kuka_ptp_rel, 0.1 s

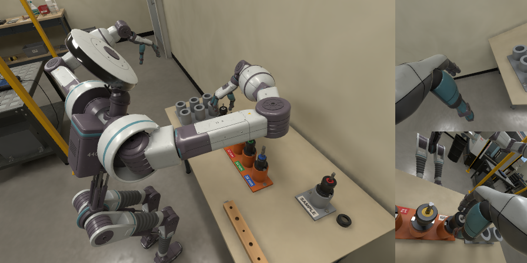R joints 126 34 -98 91 132 -81 -90, 672 -46 164, 1 2 -100, -77 64 0, 56, tips 22 20 153, 34 96 155, 9 96 155. L joints 95 96 -47 110 89 -70 16, 603 587 329, 0 0 -100, -100 0 0, 119, tips 22 14 152, 30 -130 154, 6 -130 154. Torso joints 385. Camera -47 -740 916, 44 59 -68, 74 -66 -10

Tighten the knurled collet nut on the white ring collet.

R: PTP_REL {A1 0.53, A2 -2.46, A3 -0.85, A4 -1.44, A5 -0.88, A6 -5.26, A7 -8.43}
